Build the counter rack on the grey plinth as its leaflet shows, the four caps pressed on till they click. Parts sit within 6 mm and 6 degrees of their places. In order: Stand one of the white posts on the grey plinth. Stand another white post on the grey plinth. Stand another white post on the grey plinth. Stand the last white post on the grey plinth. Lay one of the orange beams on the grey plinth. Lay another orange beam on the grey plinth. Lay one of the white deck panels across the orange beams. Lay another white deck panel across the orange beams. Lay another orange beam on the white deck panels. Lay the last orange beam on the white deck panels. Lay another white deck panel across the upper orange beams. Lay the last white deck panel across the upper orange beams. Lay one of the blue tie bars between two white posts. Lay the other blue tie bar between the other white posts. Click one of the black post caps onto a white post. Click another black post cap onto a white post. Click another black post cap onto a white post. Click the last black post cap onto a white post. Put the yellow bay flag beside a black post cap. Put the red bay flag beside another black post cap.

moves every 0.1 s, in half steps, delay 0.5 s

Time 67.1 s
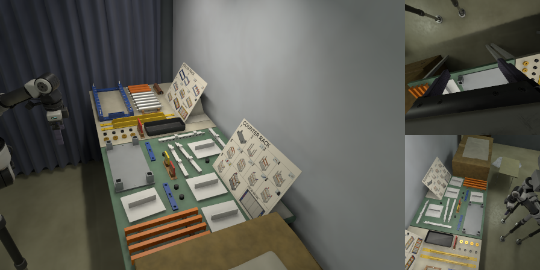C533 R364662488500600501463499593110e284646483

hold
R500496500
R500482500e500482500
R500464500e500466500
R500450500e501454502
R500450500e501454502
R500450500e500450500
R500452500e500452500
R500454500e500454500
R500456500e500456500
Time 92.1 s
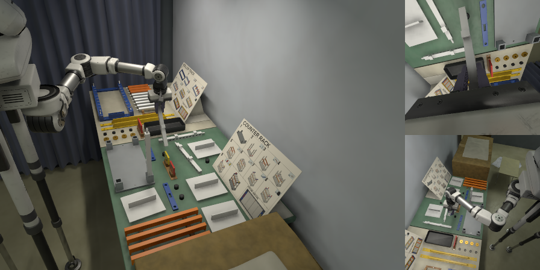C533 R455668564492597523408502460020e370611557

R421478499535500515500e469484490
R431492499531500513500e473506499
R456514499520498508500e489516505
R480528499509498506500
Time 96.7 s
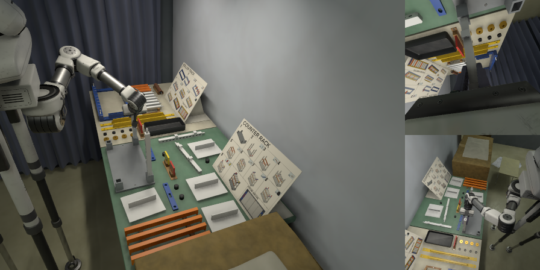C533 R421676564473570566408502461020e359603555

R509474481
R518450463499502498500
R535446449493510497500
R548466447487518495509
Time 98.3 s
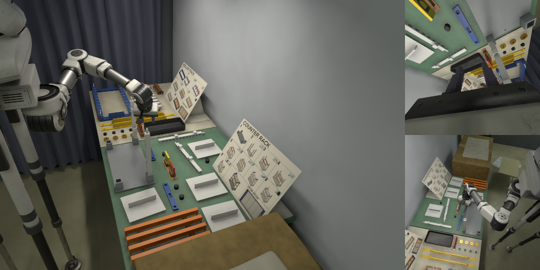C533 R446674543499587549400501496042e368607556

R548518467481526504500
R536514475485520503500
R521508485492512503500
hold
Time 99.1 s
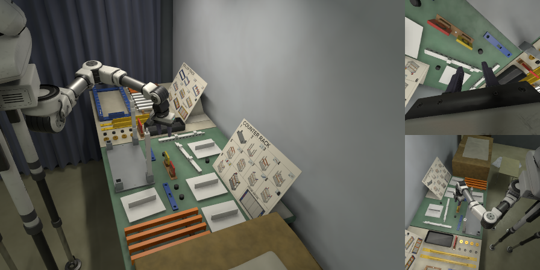C533 R468682529507598518406501535042e382619557

hold
B501502500
B502506500
B503512500
B504517500
B505522500
B507526500
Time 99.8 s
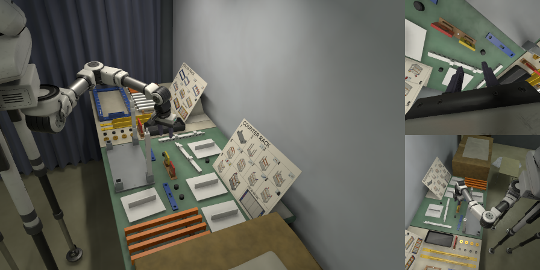C533 R469682528507598517407501537042e383619557

B508530500
B509534500
B509537500
B510540499
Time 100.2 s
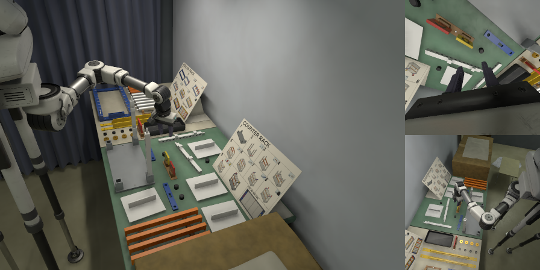C533 R468682533507598517407501537042e383619563

B511543499
B512545500
B512546500
B512547500
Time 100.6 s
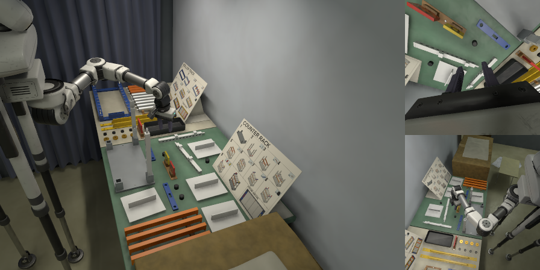C533 R467683544507598517407501537042e381619573

B512547500
B512547500
B512547500
B512546499
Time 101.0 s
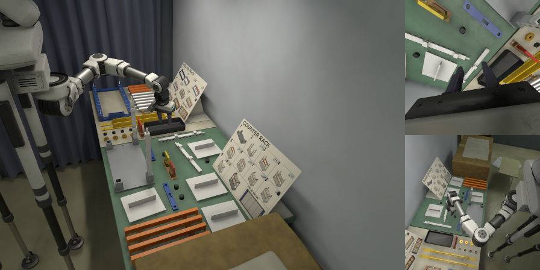C533 R465682561507598517407501537042e379619590

B511543500
B510540500
B510538500
B509535499
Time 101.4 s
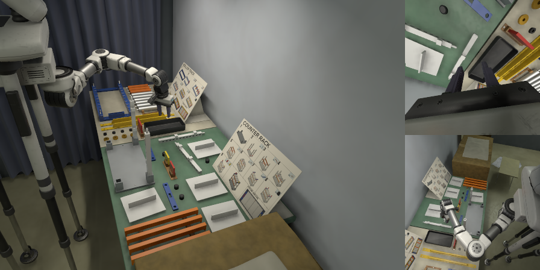C533 R462682580507598517407501537042e376619609

B508531500
B507527500
B506523500
B505518500
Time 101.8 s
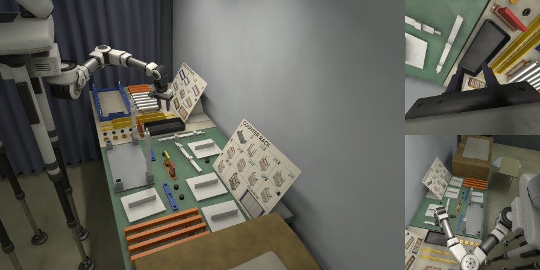C533 R459683598507598516407501537042e373619627

B503513500
B502508500
hold
hold
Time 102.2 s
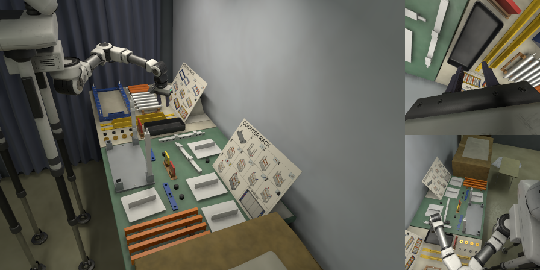C533 R457683611507598516407501537042e371619640

hold
hold
hold
R515510490494508502500
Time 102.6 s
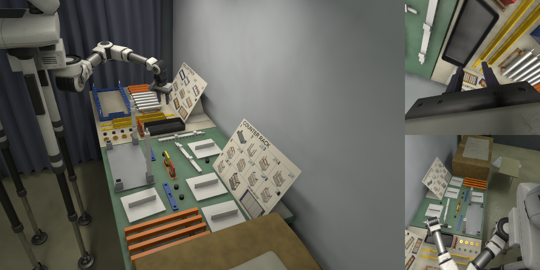C533 R456682617507598516407501537042e371619646

R533520477487518506500
R545528466482526510500
R550530463481528511500
R550532463481530511500
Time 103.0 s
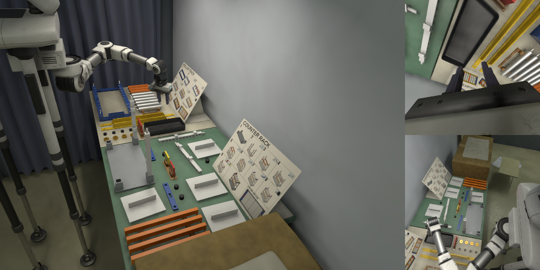C533 R456682617507598517407501537042e371619646

R551532465480530514500
R551532465480530514500
R551532465483530514500
R548532464484530516500
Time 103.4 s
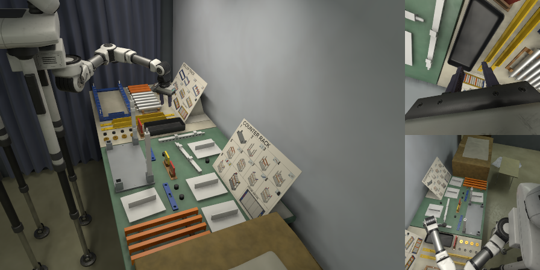C533 R462686614505599509411500546042e376623645

R549530466484530516500
R549530466484528516500
R549530466487528516500
R548530467488530518500
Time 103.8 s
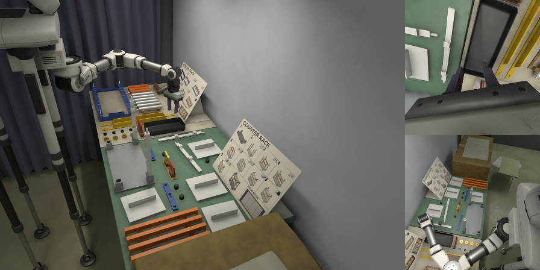C533 R472692606496600495423500563042e390629641

R547532470489530520500
R544540472491526519500
R537546476493522515500
R524544486496514508500
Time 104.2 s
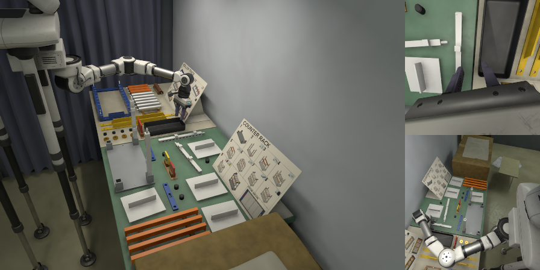C533 R483699598481597485439500579042e409636628

R511536495500506503500
R503520500
R500508500
hold
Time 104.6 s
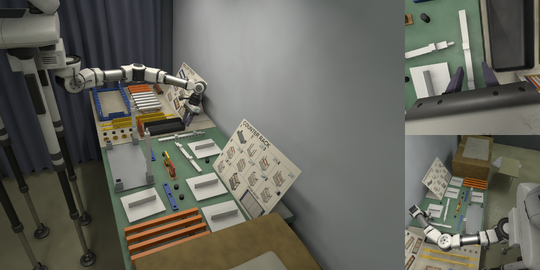C533 R491705593466593483454500589042e422640615

hold
hold
R499518498500502500500
R499538496
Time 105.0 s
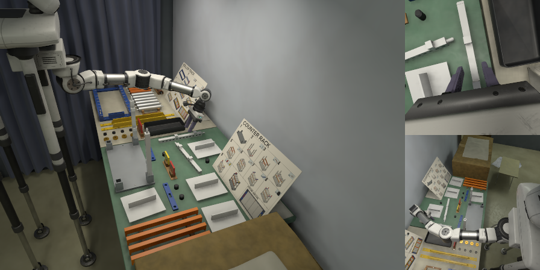C533 R494712591462591484460500592042e428644606

R499552496
R500548500
R498538501
R500526500
R500514500
